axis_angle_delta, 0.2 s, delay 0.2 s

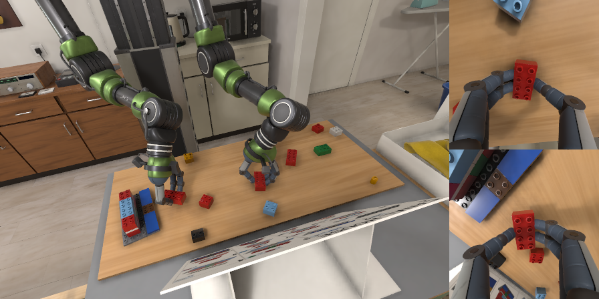R 526 90 56, 0 0 -100, -93 36 0, 25, tips 0 -21 144, 12 22 146, -12 22 146. L 491 351 28, 0 0 -100, -13 -99 0, 25, tips 0 21 144, 12 -21 146, -12 -22 146. Camera 941 230 547, -76 4 -64, 13 99 -9

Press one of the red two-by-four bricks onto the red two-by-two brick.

right position: 1.7 -4.6 3.3; rotation: 0.04 0.03 -1.00 19.6; gripper: 1.0; thumb: 0.0 2.7 -1.3; index: 0.0 -2.4 -0.9; middle: 0.0 -2.4 -0.9
left position: 0.0 0.0 0.0; gripper: 1.0; thumb: 0.0 -2.7 -1.3; index: 0.0 2.4 -1.0; middle: 0.0 2.4 -0.9
